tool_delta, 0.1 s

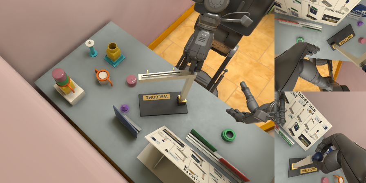R 213 640 408, 4 100 -2, -44 0 -90, 21, tips 16 27 124, 25 62 125, 6 65 124, -10 42 56, -22 42 51. L 341 661 283, -24 44 86, 10 -87 48, 96, tips 15 12 123, 21 -106 124, 4 -106 125, -13 -107 122, -28 -104 102. Base. Camera 1826, 0 90 43, 100 0 0

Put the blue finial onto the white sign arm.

R498502501501503499485t502515496i499493498m500495498r500500500l501499500 L500500500500500500500 B500500500
